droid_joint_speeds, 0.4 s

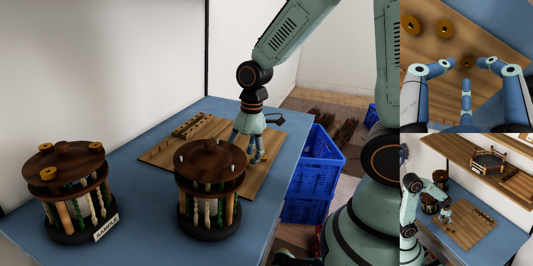R joints 10 -1 134 3 36 -102, 292 -53 852, 0 0 -100, 0 100 0, 42, tips 0 -29 146, 25 14 147, -25 14 146. Torso joints 154. Base. Camera 103 558 1258, 44 -77 -47, -87 -50 0

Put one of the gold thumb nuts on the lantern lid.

[0.00, 0.13, 0.07, 0.05, -0.21, -0.05, 0.70, 0.000, 0.000, 0.000, 0.000, 0.000, 0.000, 0.000, 0.000, 0.000, 0.000, 0.000, 0.000, 0.000]
